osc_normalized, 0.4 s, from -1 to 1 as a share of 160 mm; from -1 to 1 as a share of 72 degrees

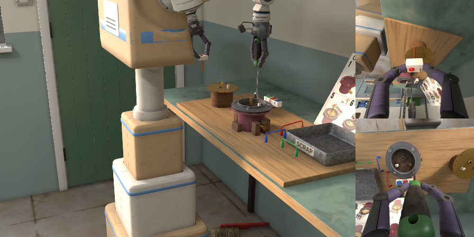R 390 -77 249, -3 2 -100, 9 100 2, 20, tips 0 -19 145, 0 18 146. L 332 270 218, 13 -47 -88, 97 26 0, 31, tips 0 24 146, 0 -23 146. Base. Camera -451 -1400 591, 35 87 -34, 93 -37 -1

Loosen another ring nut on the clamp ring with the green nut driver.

[0.004, 0.017, -0.010, -0.018, -0.013, 0.027, 0.91, 0.000, 0.000, 0.000, 0.000, 0.000, 0.000, 0.000, 0.000, 0.000, 0.000, 0.000, 0.000, 0.75, 0.000, 0.000, 0.000, 0.000, 0.000, 0.000, 0.000, 0.000, 0.000]
